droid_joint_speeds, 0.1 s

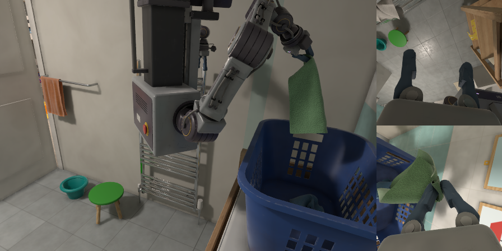R joints 170 28 56 89 71 -21 60, 439 -211 1448, 82 -4 -58, 58 -3 82, 3. L joints 162 8 -41 72 -77 -84 36, 353 368 1323, 0 0 -100, 0 -100 0, 72. Torso joints 579. Base. Camera -271 -775 1517, 41 83 -39, 90 -42 4

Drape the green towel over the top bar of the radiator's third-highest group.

[0.00, 0.01, 0.00, 0.01, 0.00, 0.00, 0.00, 0.92, 0.00, -0.01, -0.02, 0.01, -0.01, 0.01, 0.00, 0.00, 0.000, -0.030, 0.198, 0.22]
